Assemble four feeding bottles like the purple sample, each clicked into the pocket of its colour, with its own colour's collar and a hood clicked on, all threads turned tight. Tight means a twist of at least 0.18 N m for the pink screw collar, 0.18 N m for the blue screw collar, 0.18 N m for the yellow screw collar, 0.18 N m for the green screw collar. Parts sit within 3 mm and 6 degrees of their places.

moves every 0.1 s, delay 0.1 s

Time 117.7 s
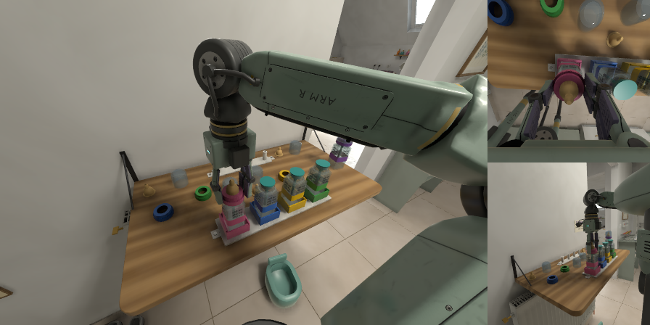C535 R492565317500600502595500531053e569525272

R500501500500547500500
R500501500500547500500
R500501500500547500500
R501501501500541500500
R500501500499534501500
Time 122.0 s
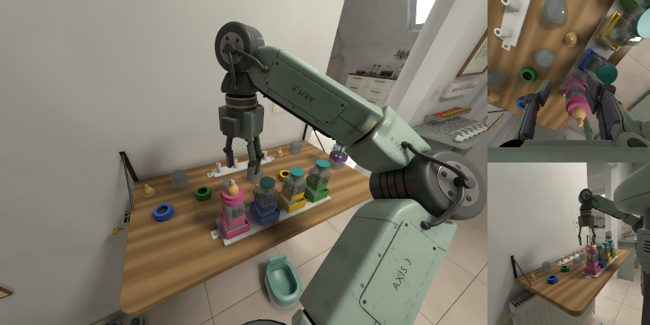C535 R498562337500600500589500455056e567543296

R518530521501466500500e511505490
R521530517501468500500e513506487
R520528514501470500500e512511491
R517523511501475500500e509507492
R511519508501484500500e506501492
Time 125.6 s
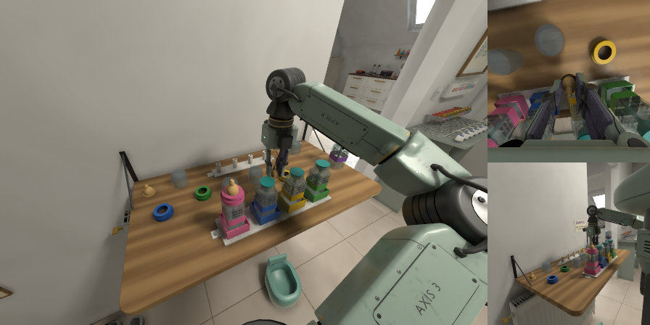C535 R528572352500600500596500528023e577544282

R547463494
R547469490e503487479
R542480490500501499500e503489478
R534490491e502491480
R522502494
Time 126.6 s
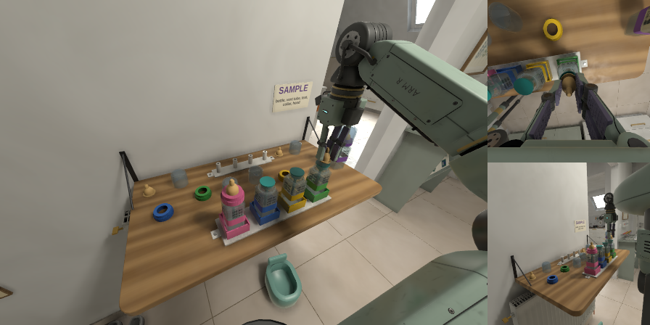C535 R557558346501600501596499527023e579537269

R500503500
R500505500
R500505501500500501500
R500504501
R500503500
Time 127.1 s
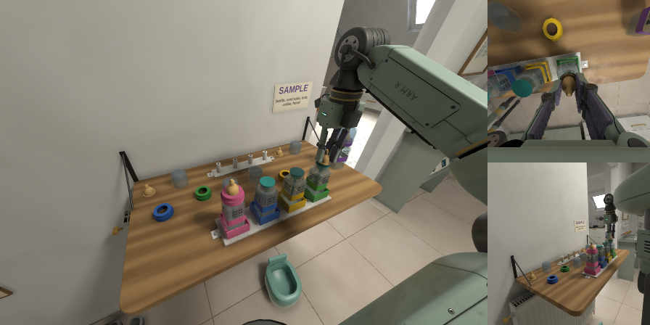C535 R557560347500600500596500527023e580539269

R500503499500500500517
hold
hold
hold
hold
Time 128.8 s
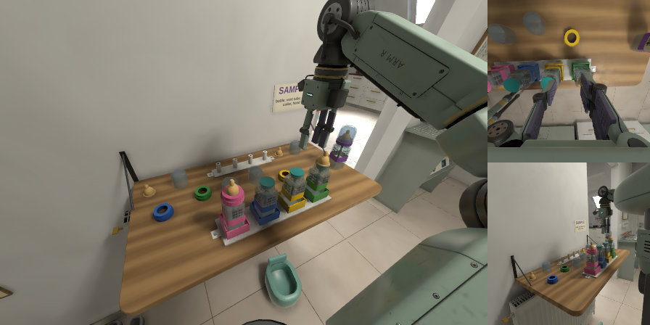C535 R540550347501600500591499542050e572530274

R447524500500488501508
R447523501500488501500
R446521501500487501511
R447520501500487501500e487508529
R446522500500487501512e486517537
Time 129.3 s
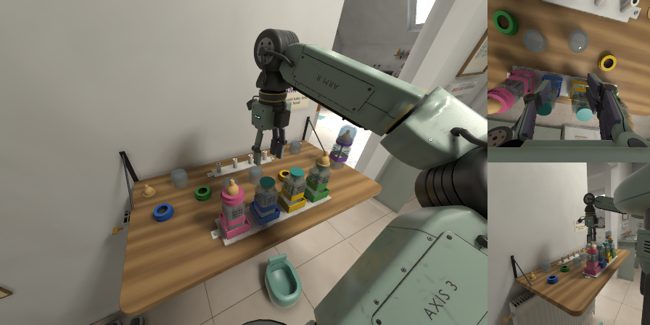C535 R510562348501600500578499563068e567532287

R447522501500487501500e482515537
R446521502500487500506
R446521501500486500500
R448522500500487501500
R453524499500489501500
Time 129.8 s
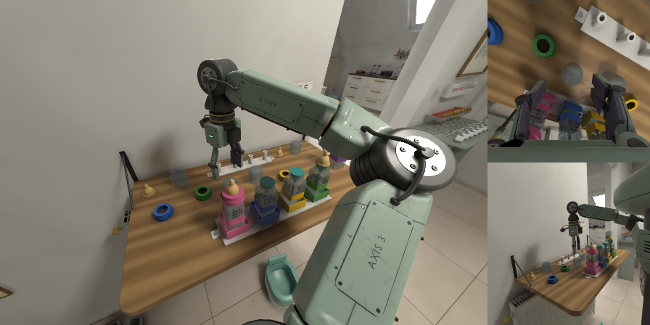C535 R481574348501600500559500580078e554537305

R460525497500491501500
R473522497500494501500
R487517498
R495510499501499501500
hold
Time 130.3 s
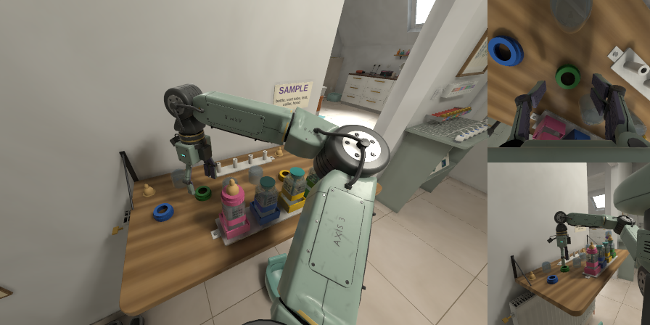C535 R465586347500600500549500587078e547540312

R500500501500500500500
hold
hold
R501509499500500500495
R501518499500500500492
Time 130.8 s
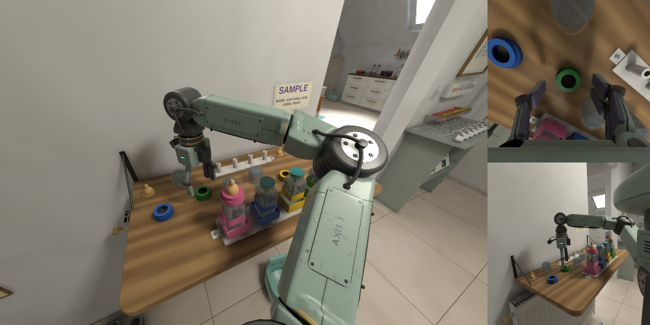C535 R465586347500600500549500587078e547541313

R501519500
R501515500
R500510499
R500505500
hold
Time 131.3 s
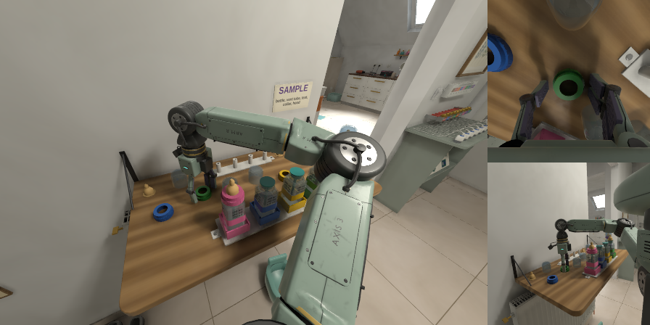C535 R465594347500600500549500587070e548544313

hold
R500500500500500500481
hold
hold
hold
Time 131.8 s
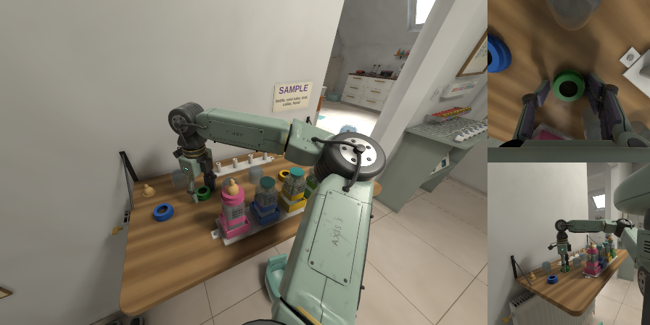C535 R465595347500600500549500587058e548544313

hold
hold
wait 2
R501490500500499500500
R503478499500496500500
R510470499500488500500
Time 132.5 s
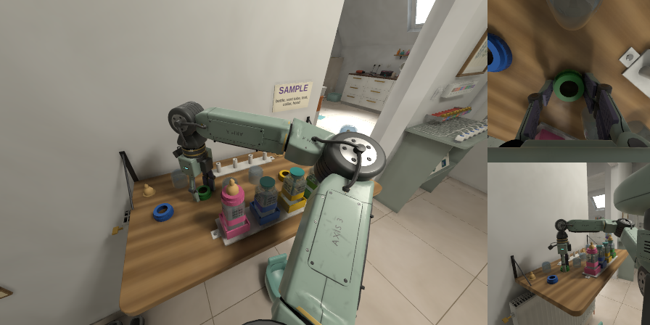C535 R465592347500600500548500588053e548542313

R518466499500480500500
R528468499500475500500
R536471499500472500500
R543476500500472500500
R546481501499474500500e525505482
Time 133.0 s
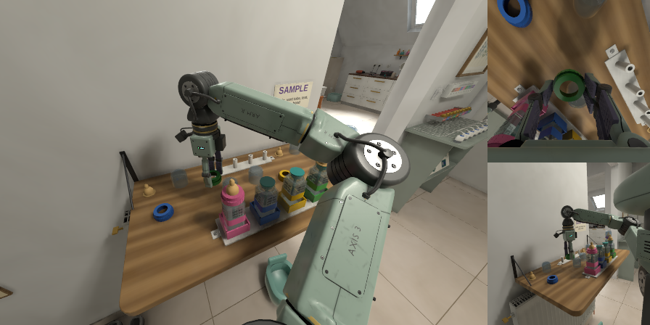C535 R479575346499600501508499600053e557544307

R548483501499474499500e524500478
R547482500500473499500e522495474
R545482500500473499500e519493474
R546481501500473499500e517490472
R545482501500473499500e514494477
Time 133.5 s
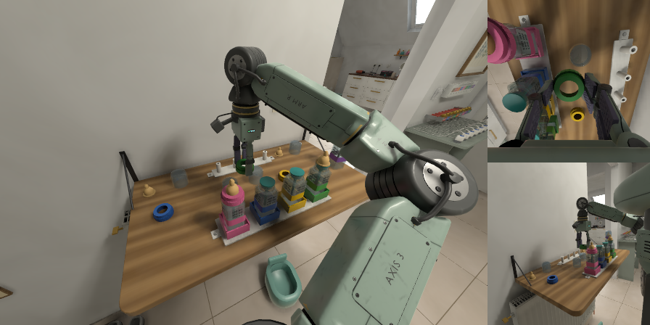C535 R505565346500600500459500591053e569542293

R547482500500472499500e513494476
R546482500500473500500e510488473
R545481500500474500500e506481471
R545480500500474499500e501478472
R546480501500473499500e499479474
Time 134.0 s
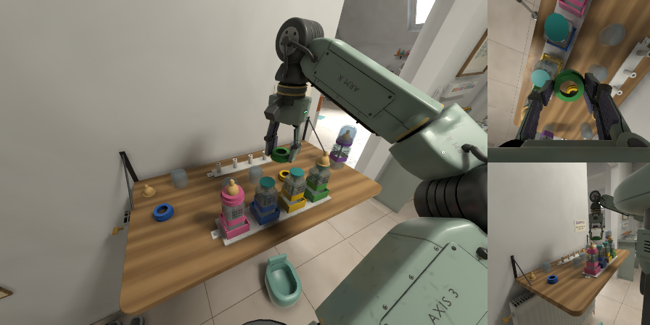C535 R530554346499600500419499559053e574535278

R545484500501473499500e499485478
R544489500501474499500e501491482
R540496500501476499500e502495487
R531503500500481499500e504500491
R518514500499488499500e508509496
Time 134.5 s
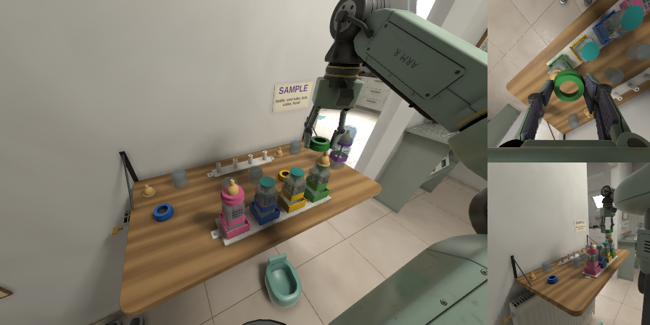C535 R554548346499600501401499516053e575530269

R509522500e510514498
R503525501500498500500
R500520500
R499512500
hold
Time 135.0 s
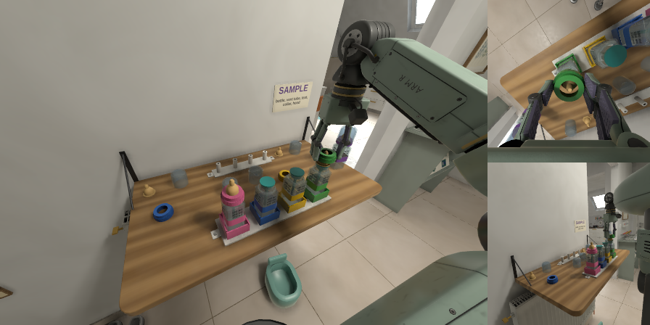C535 R557559346500600500400500508053e579537267

R500500500
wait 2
R500501500
R500502501
R500504501
R500505500
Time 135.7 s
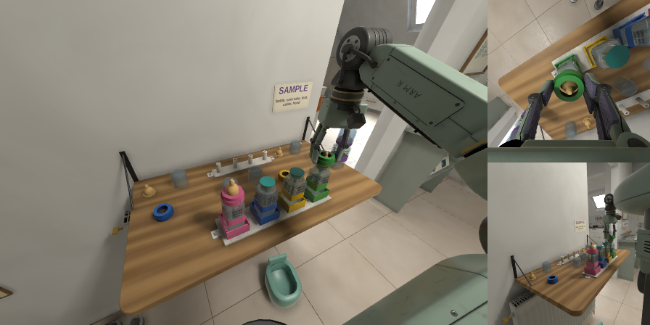C535 R557560347500600500400500508053e579537268

R500506500
R500506500
R500505500
R500505500
R500505500
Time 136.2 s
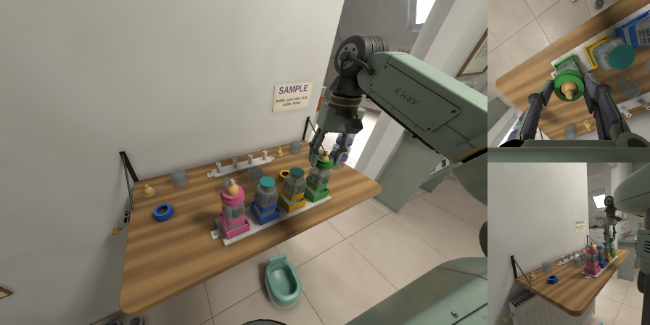C535 R557563347500600500400500508053e580539267

hold
R500501500
hold
hold
R500501500500505500494
R500501500500521500500
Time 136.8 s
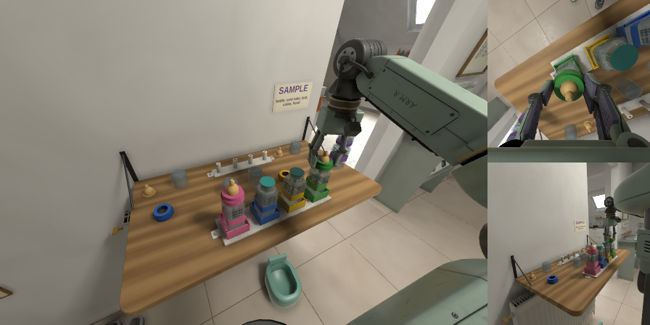C535 R557564347500600500401500511053e581539267

R500501500500537500500
R500502500500544500500
R500501500500545500500
R500502500499544500500
R500501500500545500500
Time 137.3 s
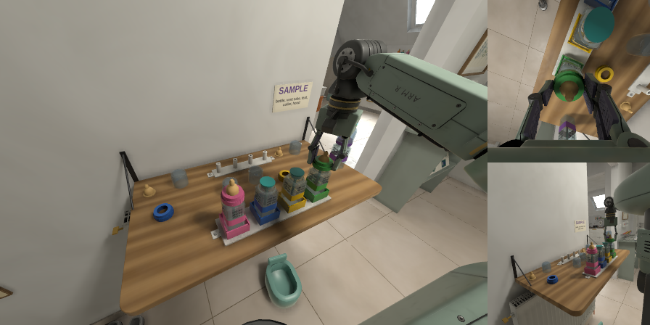C535 R557564347500600500437500578053e577532263

R500501500500546500500
R500502500500546500500
R500502500500545500500
R500501500500545500500
R500501500500544500500
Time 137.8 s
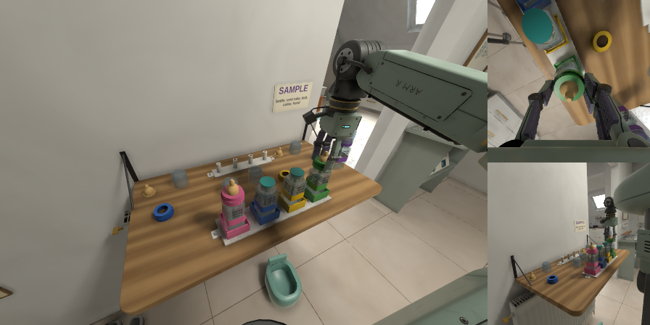C535 R557564346500600500520500598053e575527261

R500502500500544500500
R500501500500545500500
R500502500500546500500
R500501500500546500500
R500501500500545500500
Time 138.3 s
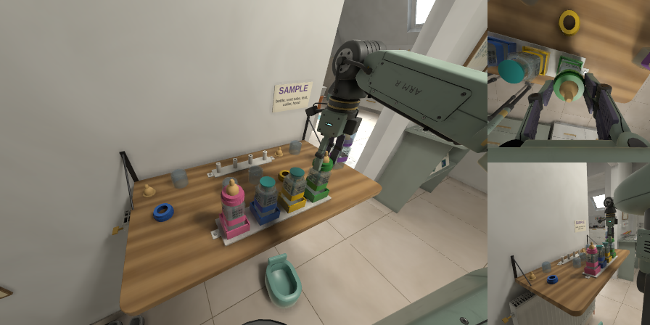C535 R557564346500600500587500549053e575527261

R500502500500545500500
R500501500500545500500
R500501500500545500500
R500501500500545500500
R500501500500546500500
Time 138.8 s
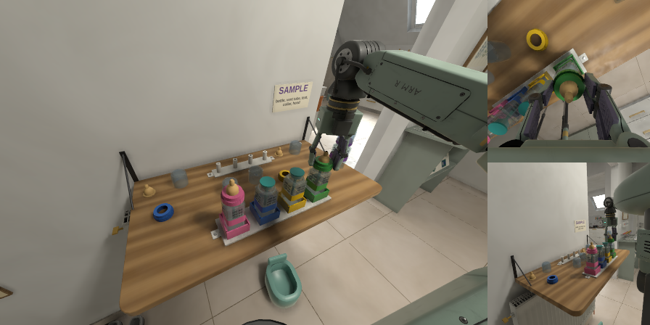C535 R557564347500600500594500467053e575527261

R500502500501546500500
R500502500501545500500
R500501500500545500500
R500501500500545500500
R500501500501545500500
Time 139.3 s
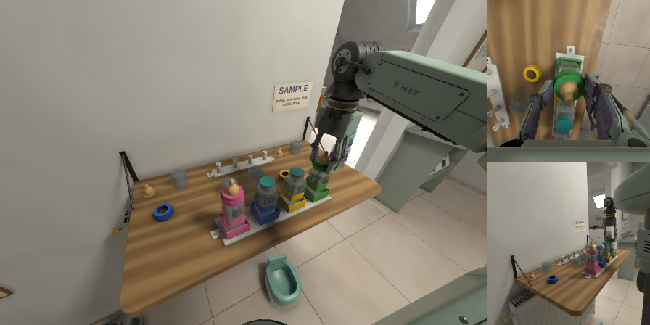C535 R557564347501600500535500407053e574527261

R501501500501545500500
R501501500500544500500
R500501501500545500500
R500501501500546500500
R500501500501545500500
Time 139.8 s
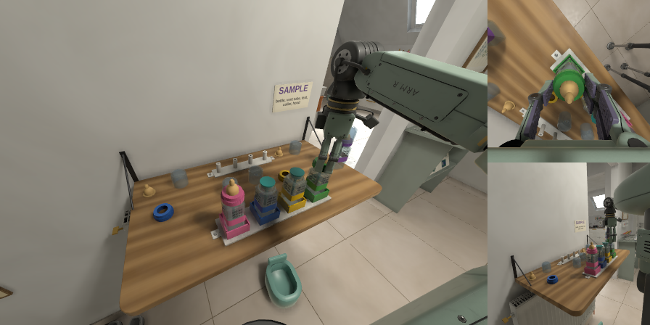C535 R557565347501600499452500412053e574527262

R500501500501543500500
R501501500500528500500
R501501500500510500500
R500501500
hold
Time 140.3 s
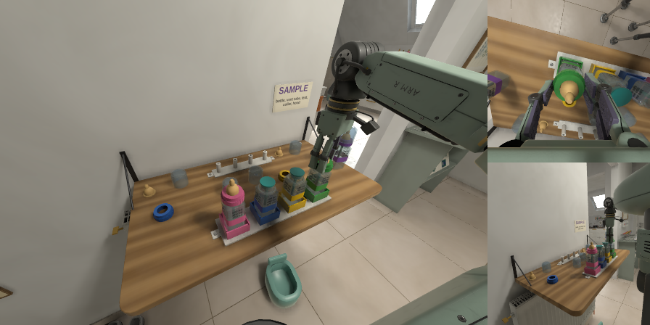C535 R557565347500600500421500439053e575527261

R500501500500500500513e503505502
Re504505502
hold
hold
R500500500500498499500
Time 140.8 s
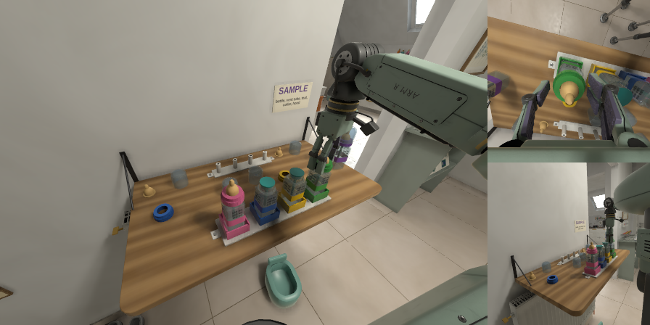C535 R557565347500600500421500439066e576529262

R500500501500480500500
R500500501500460500500
R500500500500451500500
R500500500500449500500
R500500500499449500500
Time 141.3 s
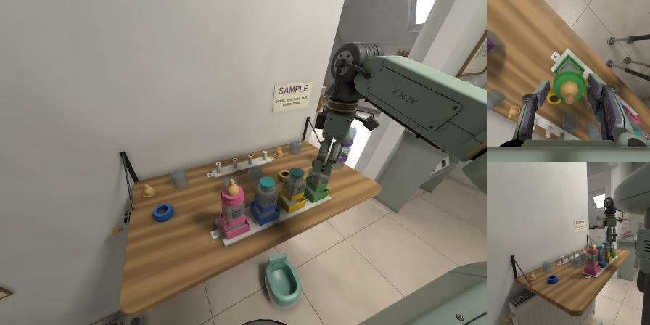C535 R557565347501600500477500403066e579536265

R500500500499448500500e507520512
R500501500499448500500
R500501500500449500500e503508504
R500500500500449500500e501503501
R500499499499449500500e499498499
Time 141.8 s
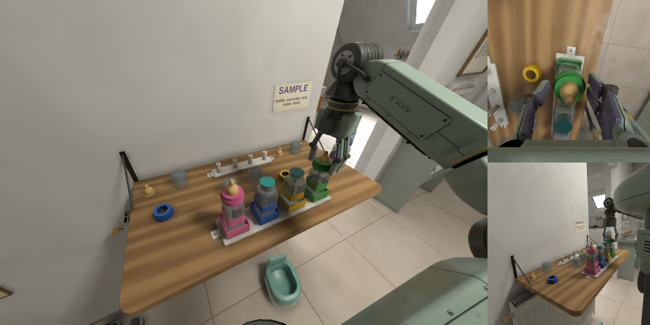C535 R557565347501600500568499426066e582542269

R500500500499448500500e500500501
R500500500500448500500e500498499
R500501500500450500500e500501500
R500500500499450500500e499498499
R500500500499448500500e500501501
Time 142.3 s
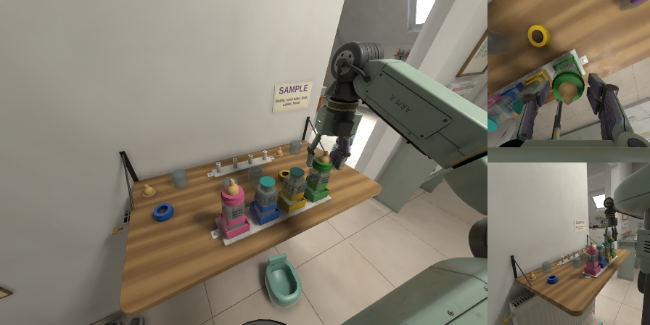C535 R557565347501600500599499515066e581542269

R500500500500449500500e500499499
R500500500500448501500e501502500
R500500500499448500500e499498499
R500500500499449500500e500501501
R500500500500448500500e500498499
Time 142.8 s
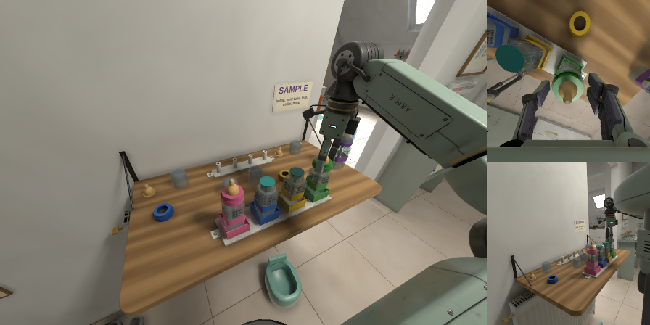C535 R557565347501600500544500590066e581542269

R500500500500448500500e501501500
R500500499499449500500e500502501
R500500500499449500500e500501501
R500500500500449500500e500499500
R500500500500449500500e500500500
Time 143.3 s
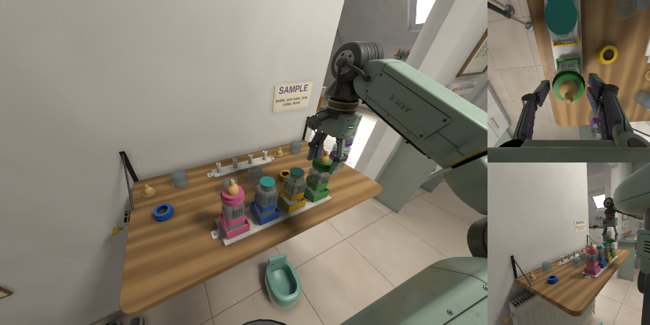C535 R557565347501600500450501586066e582542269

R500500500499449500500e500500500
R500500500499448500500e500500500
R500500500500450500500
R500500500500469500500
R500500501500488500500
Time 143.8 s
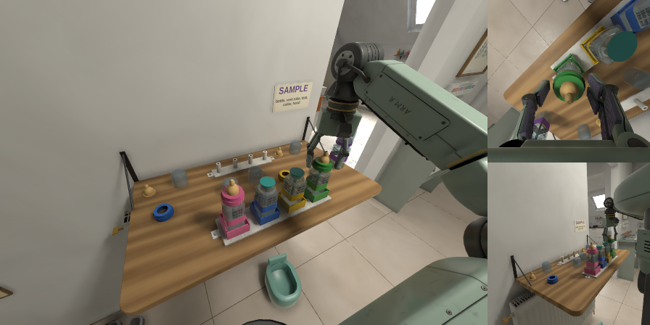C535 R557565347501600500402501519066e582544270

hold
hold
R500500500500501500493
hold
hold
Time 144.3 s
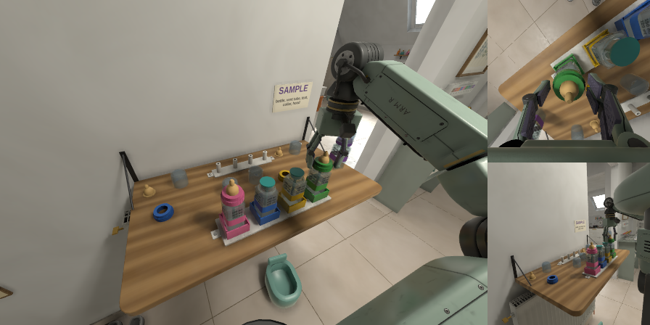C535 R557565347501600500402501518059e582545270

hold
R500500500500500500488
hold
hold
hold
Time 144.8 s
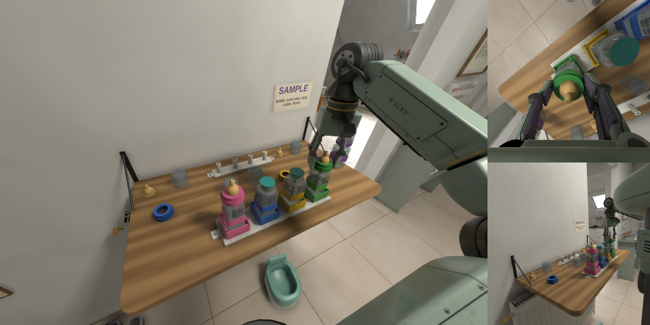C535 R557565347501600500402501518053e582544270

hold
hold
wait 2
R500501500500509500500
R500501499500527500500
R501502499500540500500
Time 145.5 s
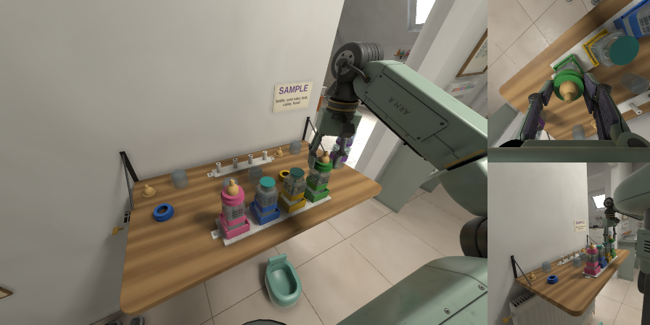C535 R557565347501600500404501528052e582543269

R500502500500545500500
R500502500500545499500
R500502500500546499500
R500501499500546499500
R500502499500545499500
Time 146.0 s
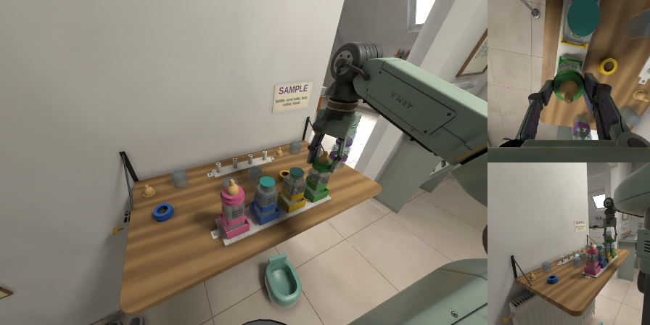C535 R557565347501600499458501591052e579536265

R499502500500546499500
R499502500500545499500
R499502500500546499500
R499502500501546500500
R499502500501546500500
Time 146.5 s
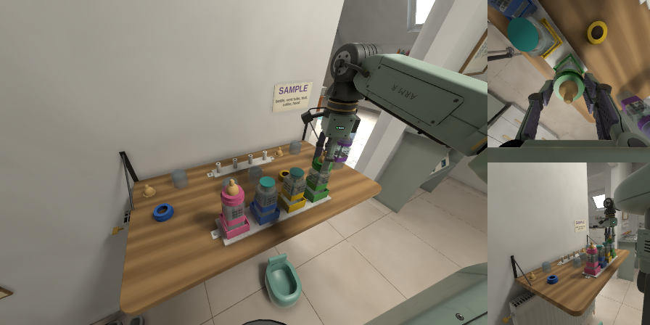C535 R557565347501600499541501591052e575528262

R500501500501545500500
R500501501501545500500
R499502501500545500500
R499501501500545500500
R499501501500545500500
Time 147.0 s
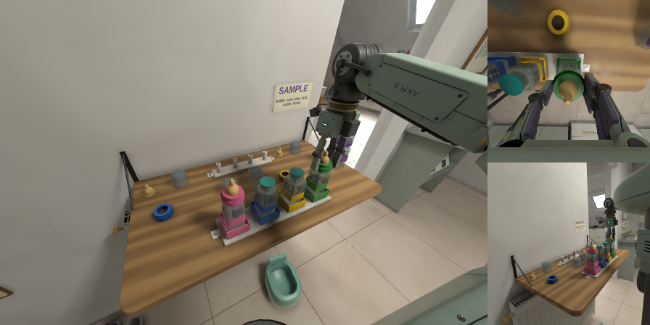C535 R557565347499600499596501528052e575527262

R499502500500545500500
R500502500500546500500
R500502501500546499500
R500501501500546499500
R500501501500545499500
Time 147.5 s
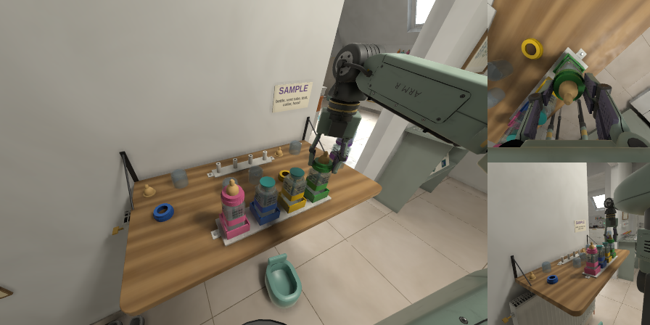C535 R557566346499600500584501445052e575527261

R500502501500546499500
R500501501500545499500
R500501501500543499500
R500502501500539500500
R499501501500534500500
